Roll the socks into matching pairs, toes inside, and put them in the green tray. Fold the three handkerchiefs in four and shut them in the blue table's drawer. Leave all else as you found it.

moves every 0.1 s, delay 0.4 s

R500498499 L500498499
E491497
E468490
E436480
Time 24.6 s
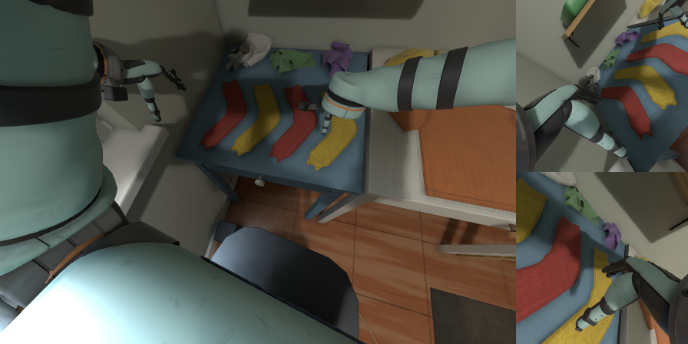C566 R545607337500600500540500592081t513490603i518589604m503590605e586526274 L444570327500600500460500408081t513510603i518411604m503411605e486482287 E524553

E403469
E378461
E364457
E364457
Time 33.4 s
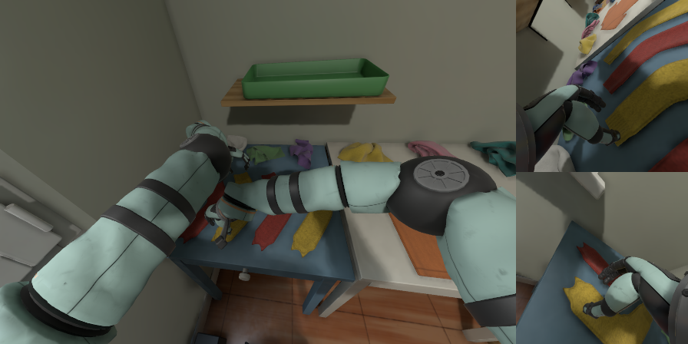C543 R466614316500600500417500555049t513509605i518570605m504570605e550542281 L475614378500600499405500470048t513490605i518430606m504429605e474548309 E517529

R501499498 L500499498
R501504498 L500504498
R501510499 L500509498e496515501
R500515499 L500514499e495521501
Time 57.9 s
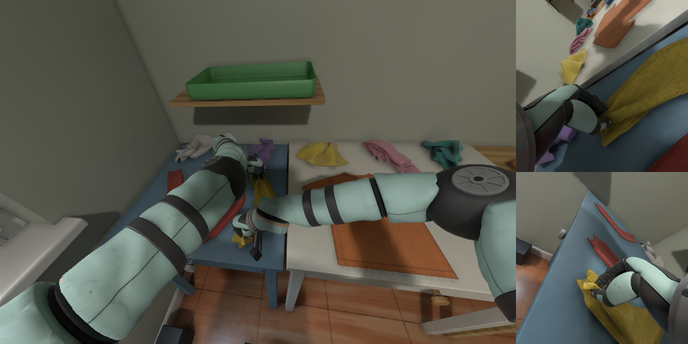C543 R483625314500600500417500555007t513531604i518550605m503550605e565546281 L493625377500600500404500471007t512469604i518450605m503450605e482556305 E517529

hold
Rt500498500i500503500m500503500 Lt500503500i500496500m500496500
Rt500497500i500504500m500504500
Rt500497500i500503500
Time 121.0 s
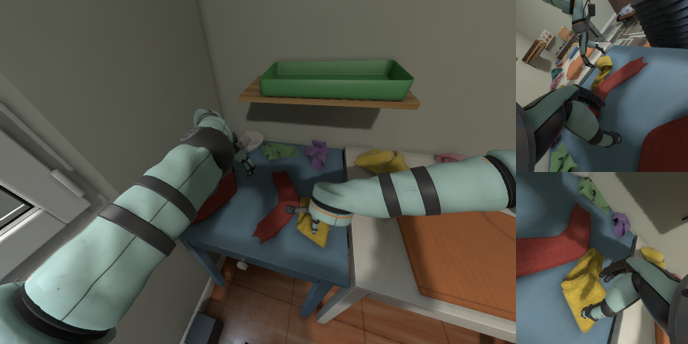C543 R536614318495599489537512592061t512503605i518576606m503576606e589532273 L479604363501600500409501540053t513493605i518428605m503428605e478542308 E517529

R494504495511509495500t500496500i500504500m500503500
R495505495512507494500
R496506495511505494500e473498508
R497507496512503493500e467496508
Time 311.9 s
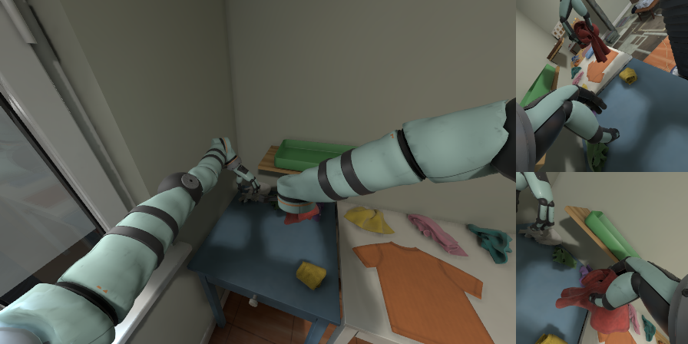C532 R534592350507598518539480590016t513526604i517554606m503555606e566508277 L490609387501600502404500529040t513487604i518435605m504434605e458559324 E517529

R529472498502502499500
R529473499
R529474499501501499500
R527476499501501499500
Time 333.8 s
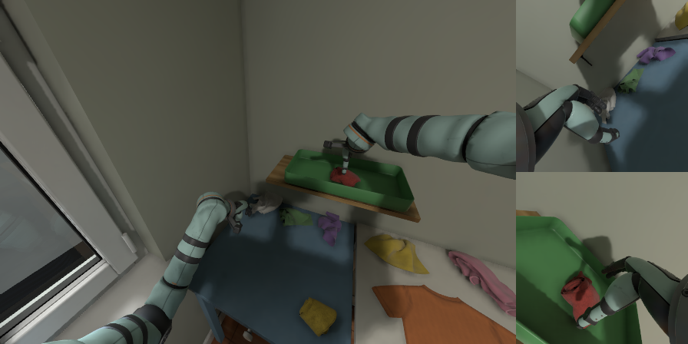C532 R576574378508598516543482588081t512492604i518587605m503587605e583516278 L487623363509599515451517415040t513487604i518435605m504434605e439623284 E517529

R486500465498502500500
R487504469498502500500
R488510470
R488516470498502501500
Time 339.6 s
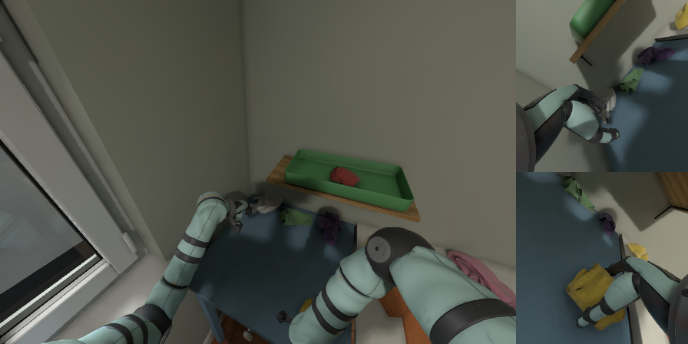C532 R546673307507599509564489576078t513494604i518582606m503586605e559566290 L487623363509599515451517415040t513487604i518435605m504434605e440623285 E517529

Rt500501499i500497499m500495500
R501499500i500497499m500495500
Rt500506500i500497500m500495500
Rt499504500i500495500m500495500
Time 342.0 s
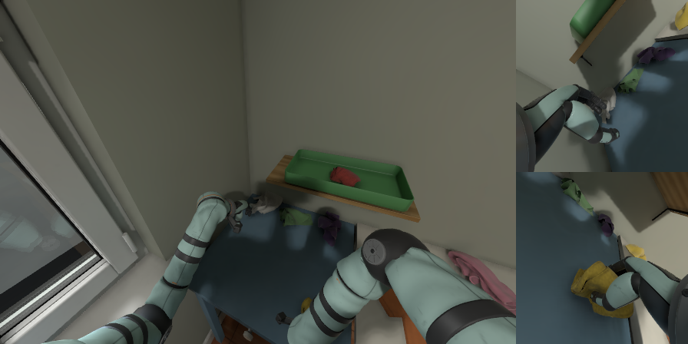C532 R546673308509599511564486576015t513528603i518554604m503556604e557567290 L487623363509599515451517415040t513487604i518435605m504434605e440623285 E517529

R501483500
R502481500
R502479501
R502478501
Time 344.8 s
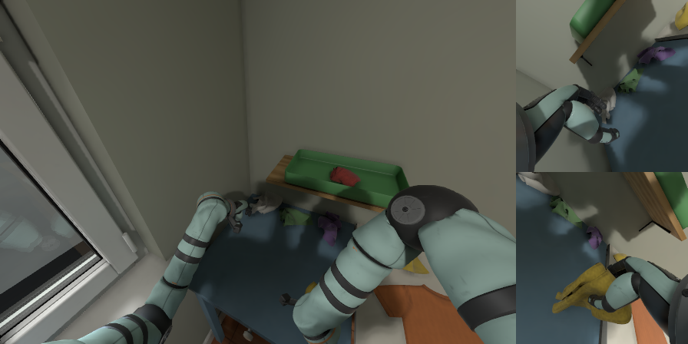C532 R547650310509599511564486576020t513523604i518556605m503556605e560545291 L487623363509599515451517415040t513487604i518435605m504434605e440623285 E517529

R504483501500499500500
R505478502
R505474502501499500500
R506471503501498499500
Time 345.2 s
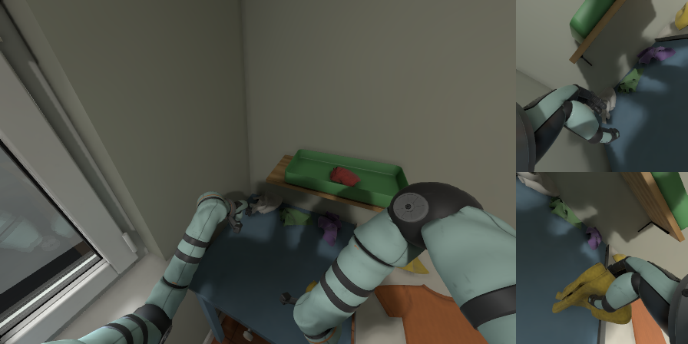C532 R547647310509599511564486576020t513523604i518556605m503556605e561542291 L487623363509599515451517415040t513487604i518435605m504434605e440623285 E517529

R507468503e514474492
R507466504500499500500e516472490
R508465504500498500500
R508463504501498499500
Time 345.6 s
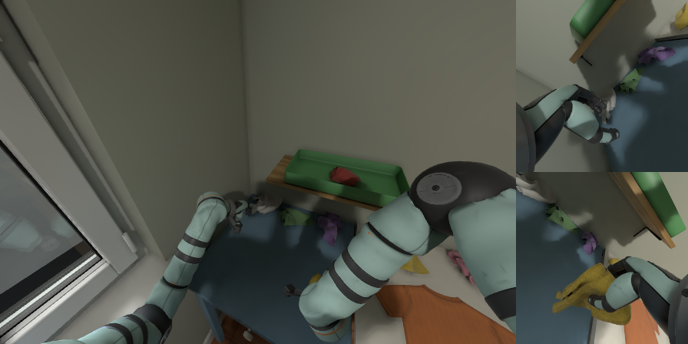C532 R550637311509599512562485577020t513523604i518556605m503556605e564532289 L487623363509599515451517415040t513487604i518435605m504434605e440623284 E517529

R508463505501498499500
R509463506
R509464505500498500500
R509465505501498499500
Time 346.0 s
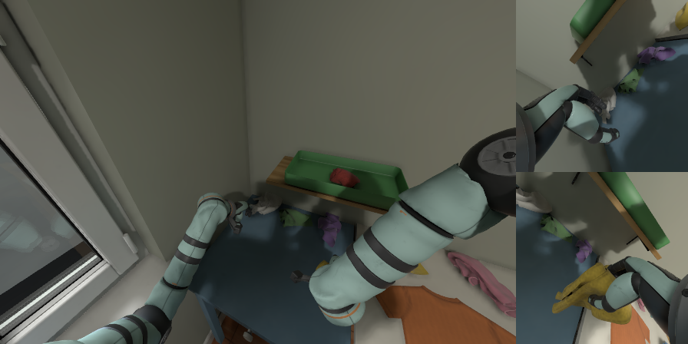C532 R553623314509599513560484579020t513523604i518556605m503556605e570519283 L487624363509599515451517415040t513487604i518435605m504434605e439623284 E517529

R509467506501499499500
R509469506501499499500
R509471505501498499500
R509471505
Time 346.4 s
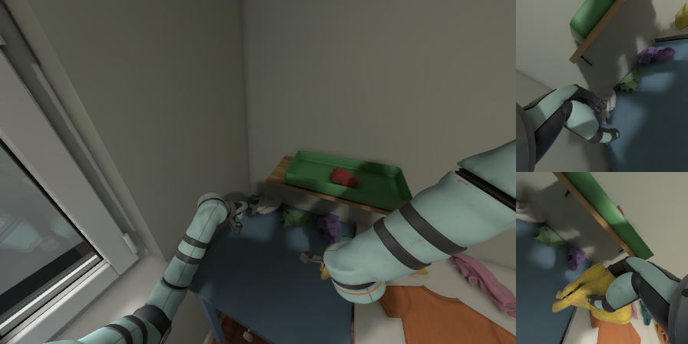C532 R557607317510599514557483580020t513523604i518556605m503556605e576506275 L487624363509599515451517415040t513487604i518435605m504434605e439623284 E517529

R510471506501499500500
R511470507501498499500
R511469508501498499500
R512469508502499499500e518496481
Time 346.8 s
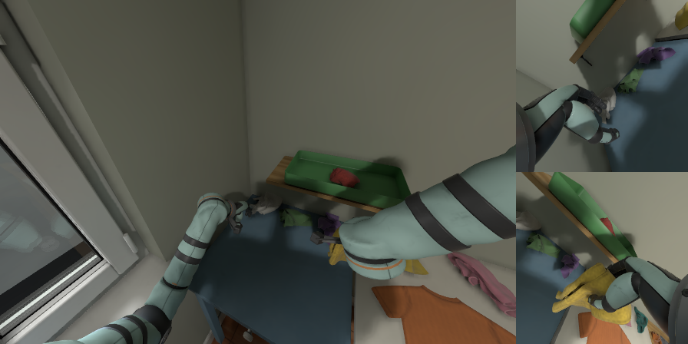C532 R560594320510598515555482582020t513523604i518556605m503556605e581498266 L487624364509599515451517415040t513487604i518435605m504434605e439623284 E517529

R512469508502499499500e522500482
R513470509501498499500e522503485
R514472510502498499500e518502487
R514475510502498499500e512500490
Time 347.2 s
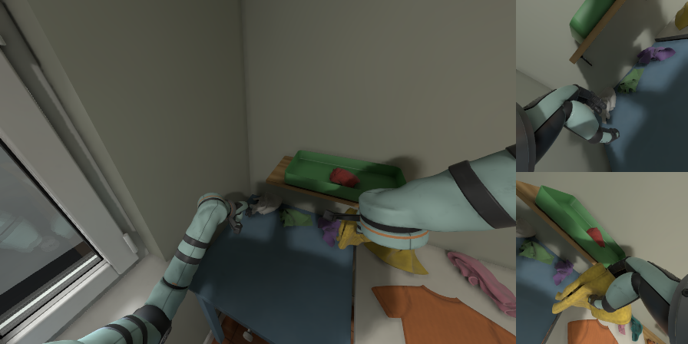C532 R565581324511598517553480582020t513523604i518556605m503556605e588493257 L487623363509599515451517415040t513487604i518435605m504434605e440623285 E517529

R513477511502498498500e509500492
R513481512e510504496
R514485513502499499500e513509499
R514489514503499499500
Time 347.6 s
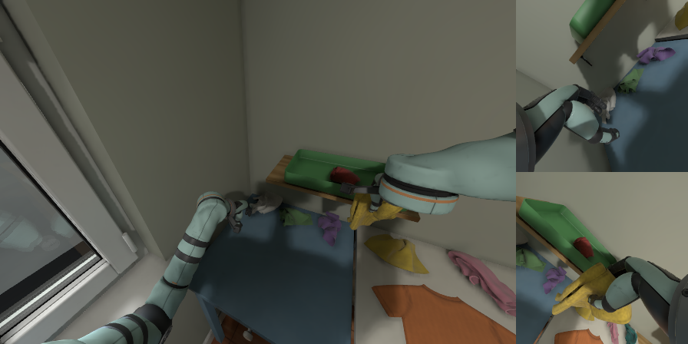C532 R571569328511597519550478584020t513523604i518556605m503556605e595493250 L487623363509599515451517415040t513487604i518435605m504434605e439623285 E517529

R514493514503499499500
R514496515502498499500
R515497517502498499500
R516498519503499498500
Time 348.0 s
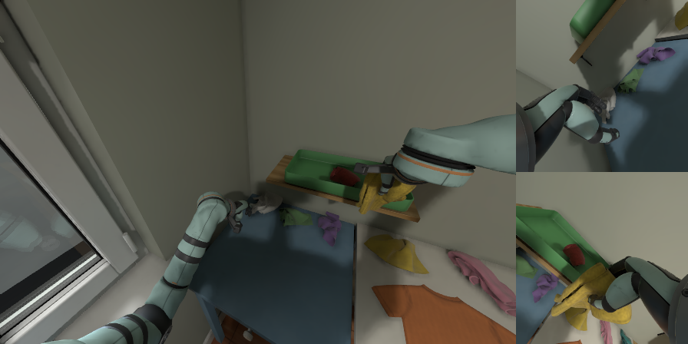C532 R577562335513597522548475584020t513523604i518556605m503556605e600495249 L487623363509599515451517415040t513487604i518435605m504434605e439623285 E517529

R517497520503499498500
R518498521503498499500
R518498522503498499500
R519497522503499498500
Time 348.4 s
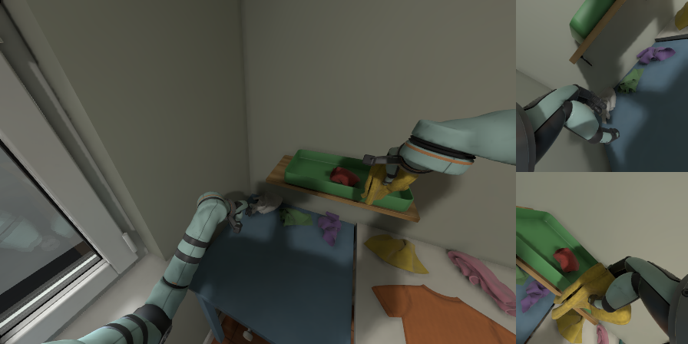C532 R584561343514596525546471584020t513523604i518556605m503556605e602498251 L487623363509599515451517415040t513487604i518435605m504434605e439623285 E517529

R518497522503499498500
R517498523503499499500
R517498523504499499500
R516498522504499498500
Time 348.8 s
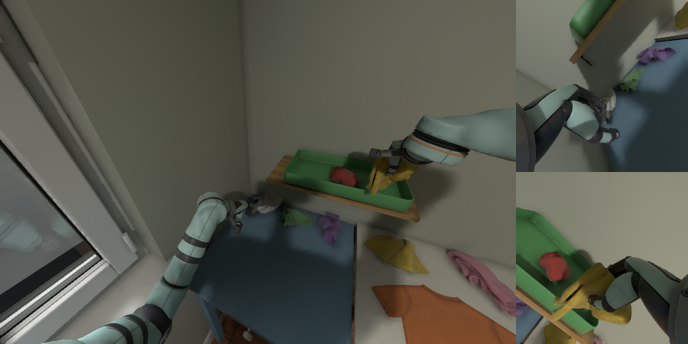C532 R592561353515595529543468584020t513523604i518556605m503556605e603503255 L487623363509599515451517415040t513487604i518435605m504434605e439623285 E517529

R516500522504500498500
R515504524504500498500
R515508527504500498500
R514512528504500498500
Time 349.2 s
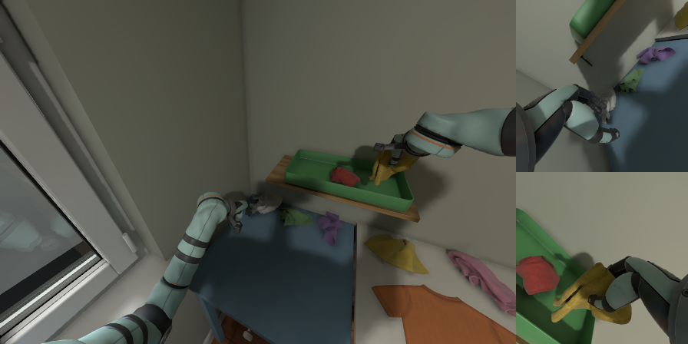C532 R600561364517593533541463583020t513523604i518556605m503556605e603508261 L487623363509599515451517415040t513487604i518435605m504434605e439623284 E517529

R513515528504500498500
R512514526504500498500
R510513522504500499500
R506510516504500499500
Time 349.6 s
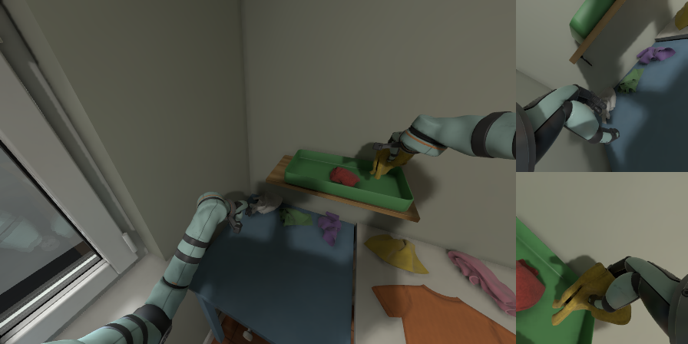C532 R607565376519591537541459581020t513523604i518556605m503556605e601517269 L487623363509599515451517415040t513487604i518435605m504434605e439623284 E517529

R503506509
R501502503
R500500500
hold
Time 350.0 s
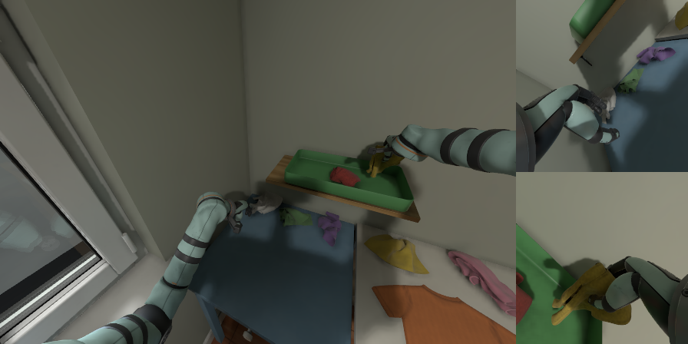C532 R612571386521589541540454579020t513523604i518556605m503556605e597527277 L487623363509599515451517415040t513487604i518435605m504434605e439623284 E517529

R500498498501500500500
hold
hold
hold
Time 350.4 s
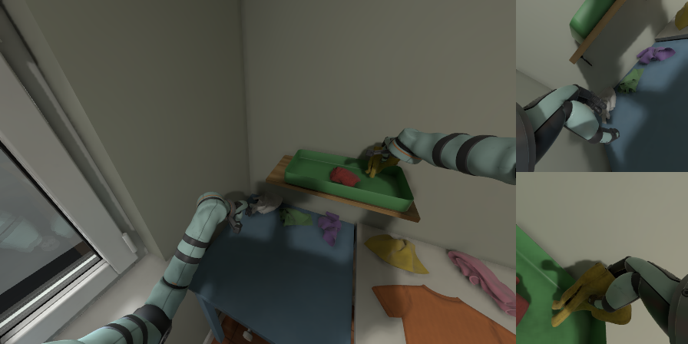C532 R612572388521588542540453579020t513523604i518556605m503556605e597529278 L487623363509599515451517415040t513487604i518435605m504434605e439623284 E517529

hold
R498498498
hold
hold
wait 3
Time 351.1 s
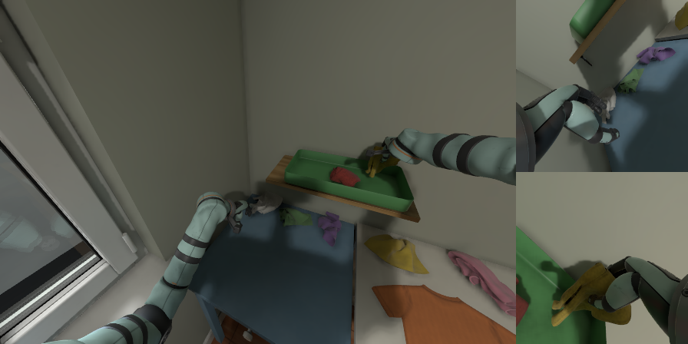C532 R612572388521588542540453579020t513523604i518556605m503556605e597529278 L487623363509599515451517415040t513487604i518435605m504434605e439623284 E517529

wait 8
R500501498
R500505498
R500509498
R500511498
R500510498
R499509498
R498507496499500500500
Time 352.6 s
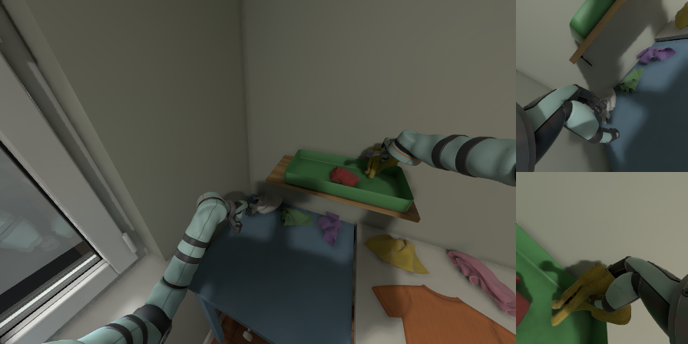C532 R612574388521588542540453579020t513523604i518556605m503556605e597530278 L487623363509599515451517415040t513487604i518435605m504434605e439623284 E517529

R497504493
R497502491498500501500
R496503489497500502500
R494503488497500502500
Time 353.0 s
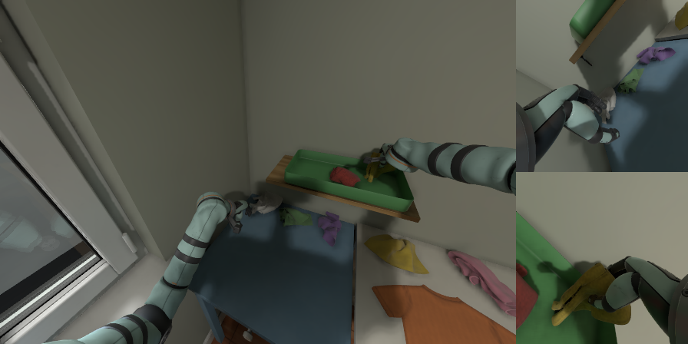C532 R612579388521588542540453579020t513523604i518556605m503556605e597532278 L487623363509599515451517415040t513487604i518435605m504434605e439623284 E517529

R494503488496500502500
R495503488496500502500
R495503489496500502500
R494503489495500502500
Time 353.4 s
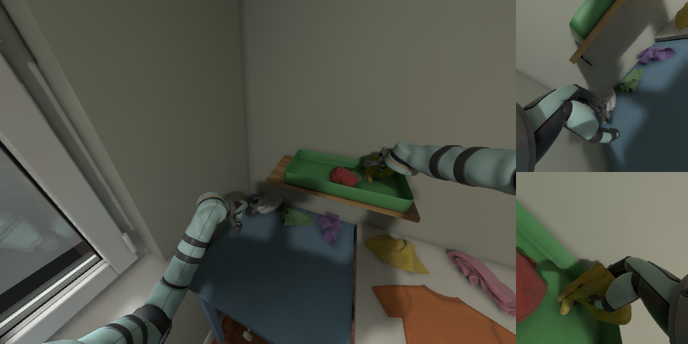C532 R611581384519590539540456580020t513523604i518556605m503556605e599530277 L487623363509599515451517415040t513487604i518435605m504434605e439623284 E517529

R495504490495500502500
R495504490495500503500
R495504490494500504500
R496505491493500503500
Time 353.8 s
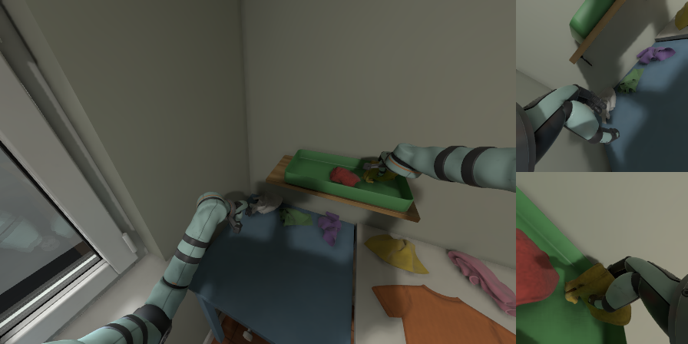C532 R609583380517592534541462582020t513523604i518556605m503556605e600528275 L487623363509599515451517415040t513487604i518435605m504434605e439623284 E517529

R496505493493500503500
R497505494493500504500
R498505496492500504500
R499506498491500504500
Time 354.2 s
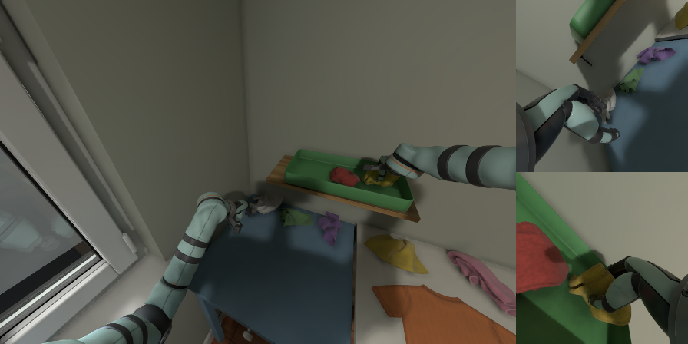C532 R606586376513596525543472586020t513523604i518556605m503556605e601526274 L487623363509599515451517415040t513487604i518435605m504434605e439623284 E517529

R499507499491500505500
R499506499493500504500
R500504498495500503500
R500501498497500501500
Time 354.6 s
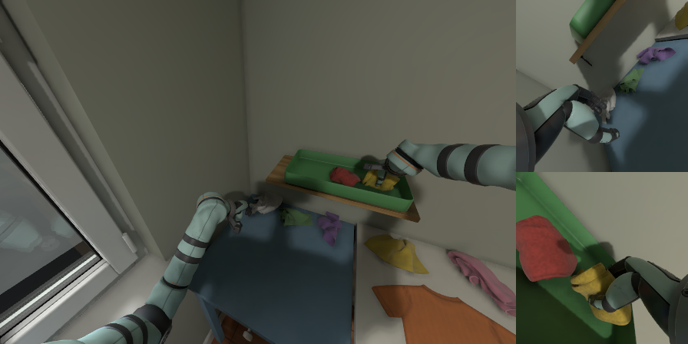C532 R605589374507599514544484588020t513523604i518556605m503556605e600529276 L487623363509599515451517415040t513487604i518435605m504434605e439623284 E517529

hold
R500499498500500500500
hold
hold
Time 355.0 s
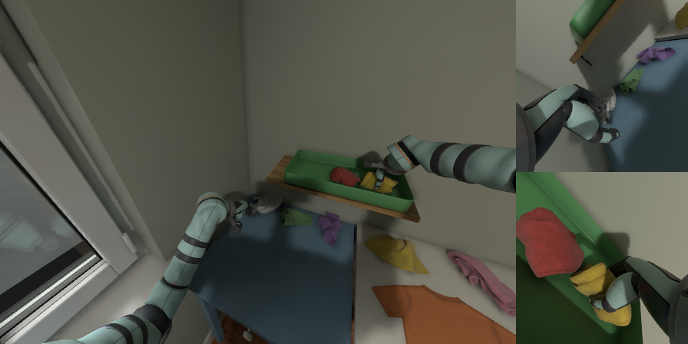C532 R605592374502600504545496589020t513523604i518556605m503556605e598532278 L487623363509599515451517415040t513487604i518435605m504434605e439623284 E517529

R502499498t499499500m500501500
R504499496i500501500
R504499497t499493500i500507500m500507500
Rt500498500i500502500m500502500
R501499500t500493500i500506500m500507500
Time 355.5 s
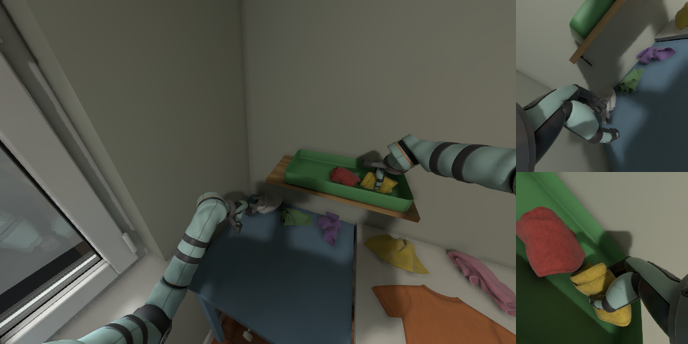C532 R605592374502600503545496589020t513523604i518556605m503556605e598533278 L487623363509599515451517415040t513487604i518435605m504434605e439623284 E517529

Rt500498500i500501500m500502500
R500499500t500493500i500507500m500507500
R500498501t500499500i500502500m500501500
Rt500494500i500507500m500506500
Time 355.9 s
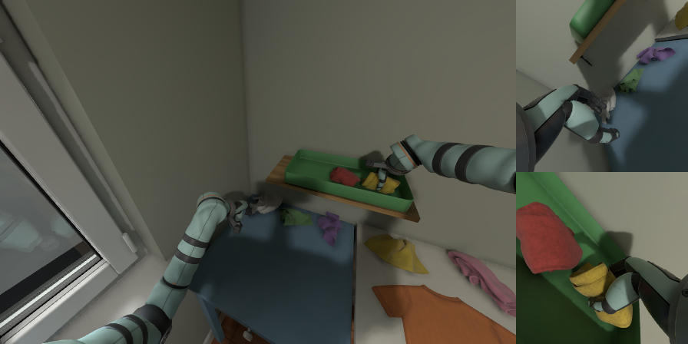C532 R607592373502600503545496589029t512519604i518560605m503560605e599533278 L487623363509599515451517415040t513487604i518435605m504434605e439623284 E517529

R501498500t500499500i500501500m500501500
Rt500493500i500506500m500506500
Rt500492500i500508500m500508500
hold
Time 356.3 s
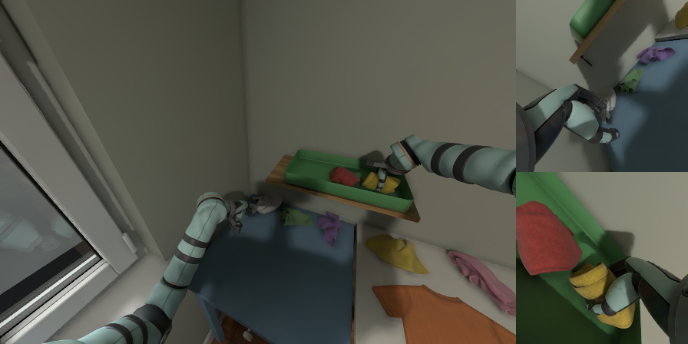C532 R607592374502600503545496589038t512514604i518564605m503565605e598534278 L487623363509599515451517415040t513487604i518435605m504434605e439623284 E517529

hold
hold
Ri500499500m500499500
Rt500496500i500503500m500503500
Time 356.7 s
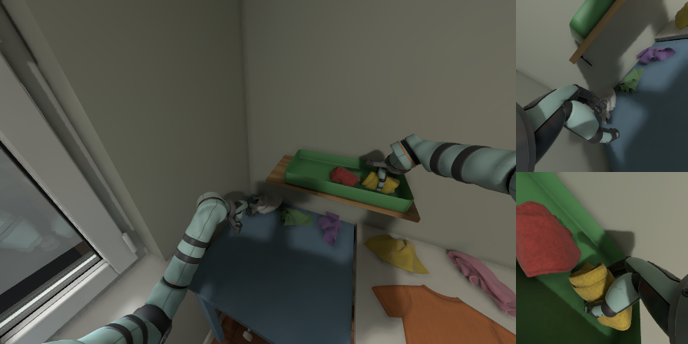C532 R607592375502600503545496589052t512507604i518572605m503572605e598534279 L487623363509599515451517415040t513487604i518435605m504434605e439623284 E517529

Rt501500500i499500500m501500500
R499497499t500495500i500505500m500505500
R499497498501500500500t500499500i500501500m501500500
R500497498502500499500t500494500i500506500m500506500
R500496498t500498500i500502500m500501500
R499496498t500495500i500505500m500506500
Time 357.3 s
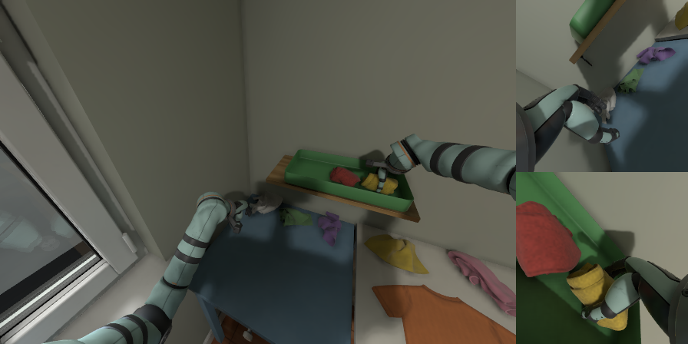C532 R607592375502600503545496589061t513503604i518576605m503576605e598534279 L487623363509599515451517415040t513487604i518435605m504434605e439623284 E517529

R499496498501500499500m500501500
R499494497502500499500t500495500i500505500m500506500
R499491496502500499500t500498500i500502500m500501500
R498486494502500499500t500497500i500503500m500505500
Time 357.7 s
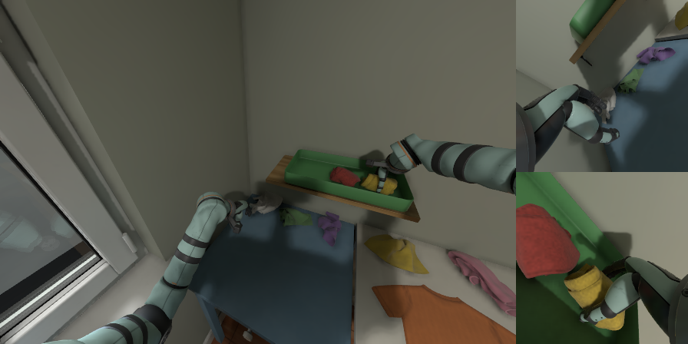C532 R607591375503600505545494589069t513498604i518580605m504580605e598533278 L487623363509599515451517415040t513487604i518435605m504434605e439623284 E517529

R498481492503500499500t500499500i500500501m500501500
R497478490503500499500t500498500i500502500m500503500
R496476489503500498500m500501500
R496477490503500498500m500502500e500482491
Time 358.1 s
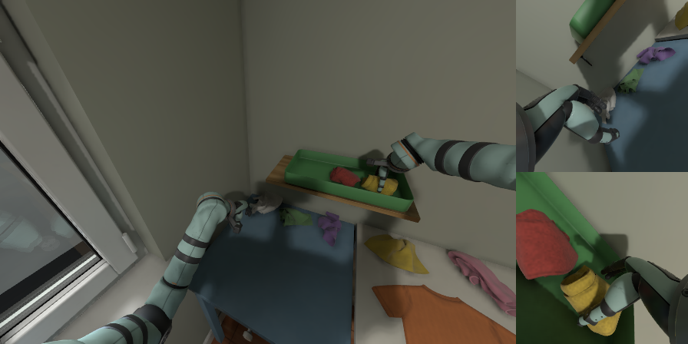C532 R607587374504600508545491589078t512494604i518585605m504584605e600529276 L487623363509599515451517415040t513487604i518435605m504434605e439623284 E517529

R497479491503500499500
R497483493502500499500
R498487494501500499500
R499493496
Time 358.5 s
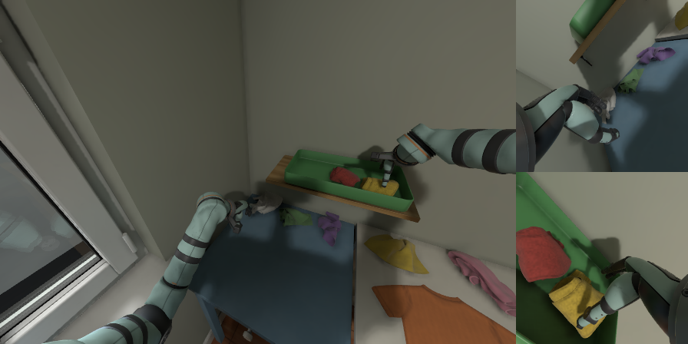C532 R606578370507599513544485588081t512492604i518587605m504586605e601521271 L487623363509599515451517415040t513487604i518435605m504434605e439623284 E517529

hold
hold
R496498495 L501498499i500499500
R492498490501500500500t500501500i500498500m500498500 L504496498500501500500t500501500m500499500
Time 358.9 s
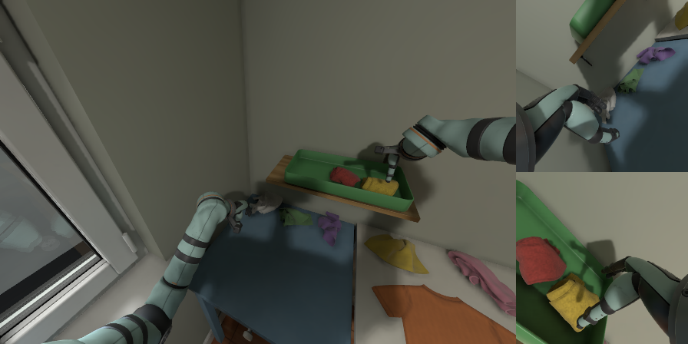C532 R605573368508598515544483588081t512492604i518587605m504587605e602517268 L487623363509599515451517415040t513487604i518435605m504434605e439623284 E517529

R487498483501499500500t500505501m500499500 L507495497501502500500
R482498478t500503500i500499500m500498500 L510494496501502499500i500499500
R478498473501499500500t500504501i500498501 L511492496501502499500i500499500
R475499471t500512502i500492502m500496500 L512492496501503499500t500501500i500498500m500499500
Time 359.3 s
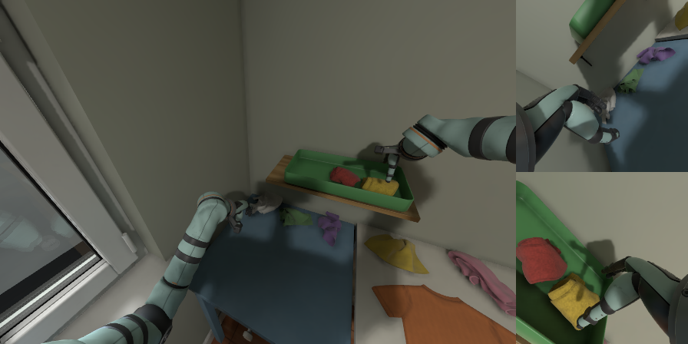C532 R603573366508598516544482588081t512492604i518586605m504587605e602515267 L488622363509599515450517415041t513487604i518434605m504434605e440623285 E517529

R475499471500499499500t500502500i500495500m500496500 L513493495501503499500i500499500
R475499472500499499500t500502499i500498499m500495500 L513493494501503499500
R476499474501499500500i500501499m500495500 L511493494501502499500
R478501477501498500500t500501499i500498499m500495500 L508494494502502499500
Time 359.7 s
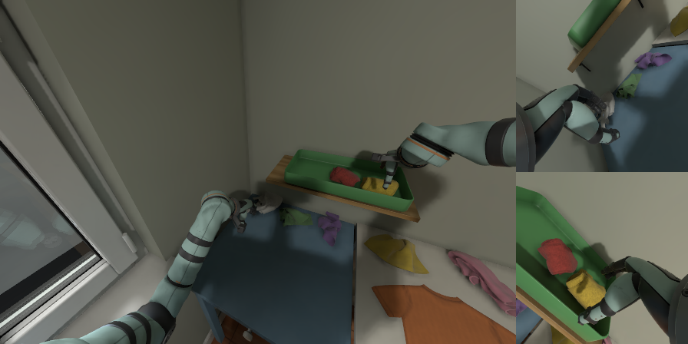C532 R594573356508598518543480588073t512498605i518583606m504585605e604509260 L493620362510598516447519417042t513488604i518433605m504433605e442622286 E517529

R479507479501498500500t500503500i500496500m500495500 L507495493502502499500
R479514480501498499500t500505500i500496500m500495500 L507495491501502499500
R479519480501497499500t500505500i500495500m500495500 L507495491501502499500
R479523481501497499500t500505500m500495500 L506496491502502499500
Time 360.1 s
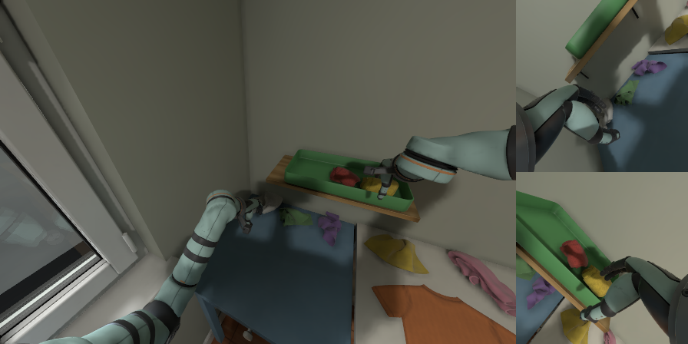C532 R584573345509598520540478589066t513501604i518579606m504579605e604504256 L498618360512598517445521419043t513488604i518433605m504433605e444622286 E517529

R481524483501497500500t500505500i500496500m500495500 L504496491502502499500
R483523485501498500500t500505500i500495500m500495500 L503496492501502499500
R488517489501498500500i500495500 L503497493
R492511492t500507500i500495500e495503507 L502498495501501499500
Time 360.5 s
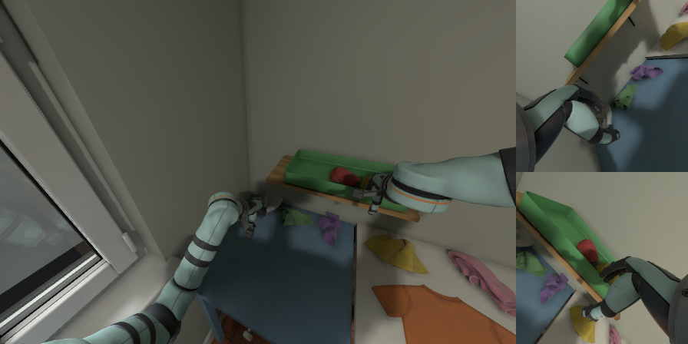C532 R575582337510597523537475590055t513506604i518573605m504573605e603505257 L501616356514597519443524422043t513488604i518433605m504433605e445623285 E517529

R496505495t500501500i500499500
Rt501507499i500495499m500497499
Rt500498500i500501500m500499500
Rt500498500i500501500
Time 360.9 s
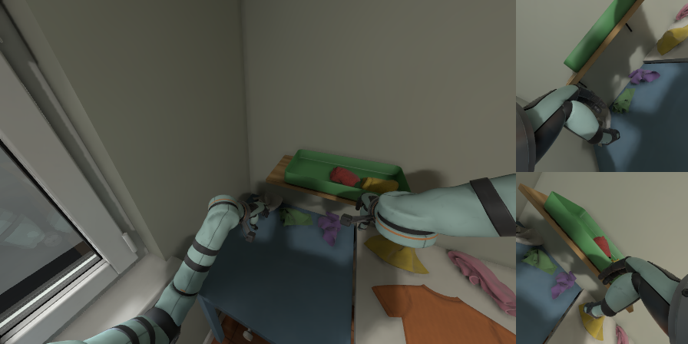C532 R570590332509597524534474590045t513511604i518568605m504568605e601507261 L503615354516597521441526423043t513488604i518433605m504433605e445624283 E517529

Rm500501500 L500498499
hold
R500499500
hold
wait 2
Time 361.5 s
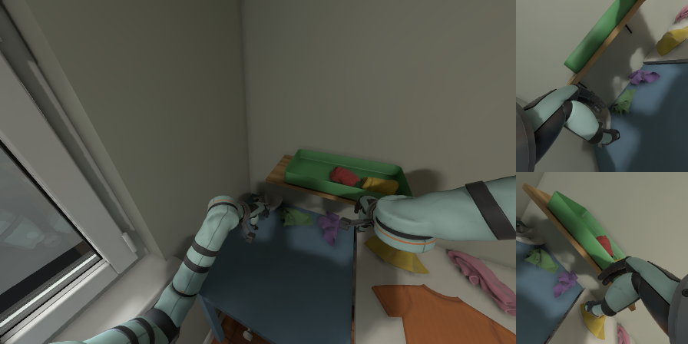C532 R569590332509597524534474590044t513511604i518568605m504567605e601507261 L503615354516597521441526423043t513488604i518433605m504433605e445624283 E517529

R500501499 L500501499
R500508499e507515503 L500508499e494506504
R500517500e512528504 L499517499499500500500e490514508
R501524500e512534506 L500524500e489520508
R501525500e511532506 L501524500e489520507
